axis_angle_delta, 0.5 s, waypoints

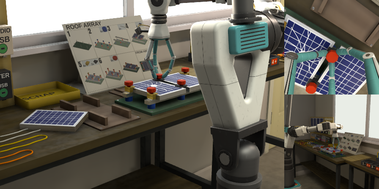R 584 -266 70, 0 0 -100, 1 -100 0, 24, tips 0 -18 199, 17 8 199, -15 10 199. Base. Camera -681 981 525, 71 -65 -29, -68 -74 0

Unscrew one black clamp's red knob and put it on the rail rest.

position: 0.0 0.0 0.2; rotation: 0.00 0.00 1.00 71.8; gripper: 0.9; thumb: 0.0 1.7 -0.5; index: -2.4 -1.3 -1.0; middle: 2.2 -1.2 -0.9
base: 0.0 0.0 0.0
